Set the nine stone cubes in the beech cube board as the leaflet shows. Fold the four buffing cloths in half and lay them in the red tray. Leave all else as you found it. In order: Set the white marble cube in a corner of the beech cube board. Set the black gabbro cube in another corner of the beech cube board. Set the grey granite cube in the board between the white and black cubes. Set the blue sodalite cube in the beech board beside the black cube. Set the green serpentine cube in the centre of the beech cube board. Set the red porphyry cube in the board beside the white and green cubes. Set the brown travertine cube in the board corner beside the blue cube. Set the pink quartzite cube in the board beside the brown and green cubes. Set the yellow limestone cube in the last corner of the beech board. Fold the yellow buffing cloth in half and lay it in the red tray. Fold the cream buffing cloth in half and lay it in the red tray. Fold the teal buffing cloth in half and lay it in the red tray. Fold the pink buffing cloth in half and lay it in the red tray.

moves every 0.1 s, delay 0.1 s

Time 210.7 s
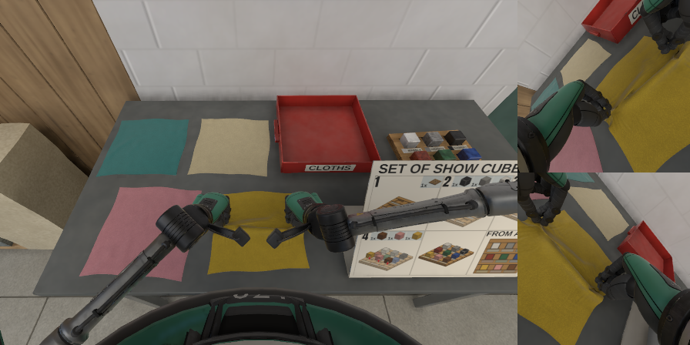C554 R520641315500600501472499596000t517547622i525554627m505544622r490541562l479540556e602551283 L476642313500600500476500403000t517455624i524445626m506452624r490460566l479461560e413593226 E500554

Ri499496499l500500499 Lm500500501r500500497l501500497
Rt499499500m500505503 Lm499499501r500500497l500500498
Lr500499498l500499498
Lt499499500
R500497500r500500499 L500497500m500499500
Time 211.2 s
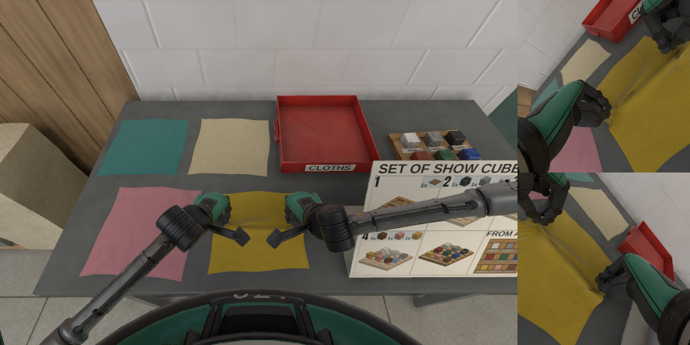C554 R520641315500600501472499596000t517547622i525554627m505545623r490541561l479539556e602551283 L476642313500600500476500403000t517454623i524445626m505452625r490459561l479460556e413593226 E500554

R500490500m499505502l500501499 L500490500
R500490500 L499490500
hold
R500499500i500497499 L500499500
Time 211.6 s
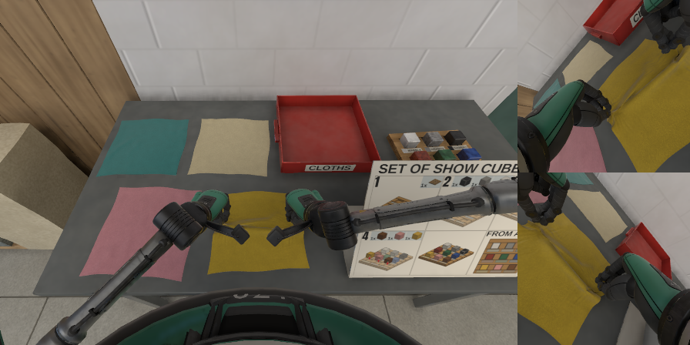C554 R520638315500600501472499596000t517546622i525553627m505546623r490541560l478540555e603550283 L476639313500600500476500403000t517454623i524445626m505452624r490459561l479460555e413593226 E500554

Rt499499499
R500500500 L500500500i499502499
Lt498505501i500495501m500495501
Lt498521504i501484504m501483505r500504512l502502504
Lt498538504i502465503m500463506r498493542l502503524
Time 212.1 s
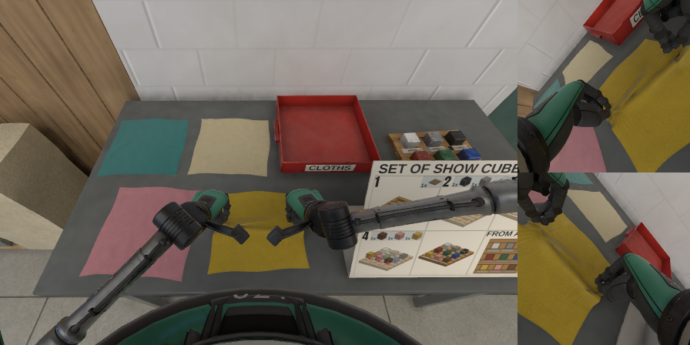C554 R520638315500600501472499596000t516544622i525551626m504548624r490541560l478540555e603550283 L476639313500600500476500403000t517455623i524443626m505452624r490459561l479460555e413593226 E500554

Lt500543501i498460498m499455502r497458559l498483548
Lt501535497m498461497r495434545l491447545
Lt500524496i496486497m498478496r498442517l490437522
Rm501500500 Li498491498m499489497r501476502l495454499
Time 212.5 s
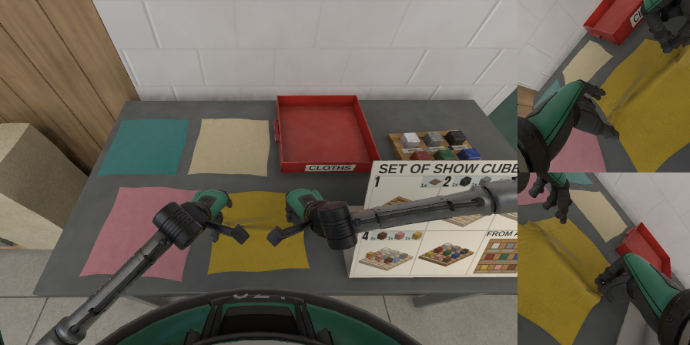C554 R520638315500600501472499596000t516543622i525551626m504549624r490541560l478540555e603550283 L476639313500600500476500403081t516500626i523403627m505404629r487424622l476444605e413593226 E500554

Lt499506498r502490498l500482494
Rt500502499i501503501 Lm500498499r501496499l501494497
Rt499497501i502508502m500502501r500500501 Ll500496498
Rt499482504i502527504m500514504r500495510l502497504
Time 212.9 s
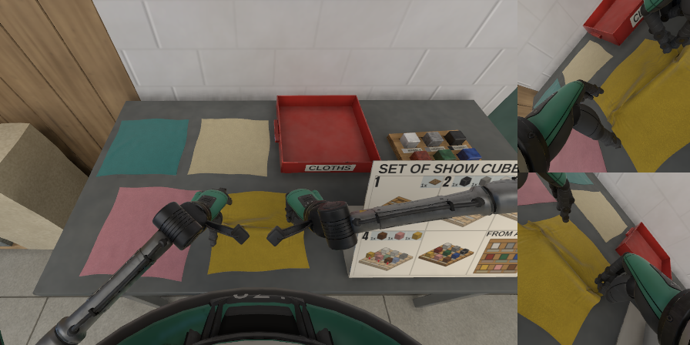C554 R520638315500600501472499596000t516544622i526552626m505549624r490541560l478540555e603550283 L476639313500600500476500403096t515512623i521396625m504394626r488394622l472398603e413593226 E500554

Rt498459504i500537502m500534505r498505540l503497526
Rt500454501i497544497m499550501r495541559l499518549
Rt501464497i498530495m498538498r495562548l492555545
Ri496518496m499520497r497553521l491563521
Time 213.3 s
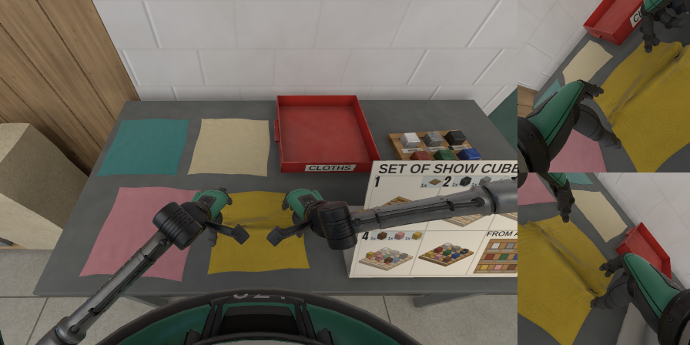C554 R520638315500600501472499596076t515502626i525595628m505591629r486559615l478544596e603550283 L476639313500600500476500403096t515512623i521396625m504394625r488394622l471395602e413593226 E500554

Rt500490497i497508497m499510497r502528501l495546498
Rm500505498r502514497l499517495
Rr502509498l501505498
Rt500499500i499500500l500503498
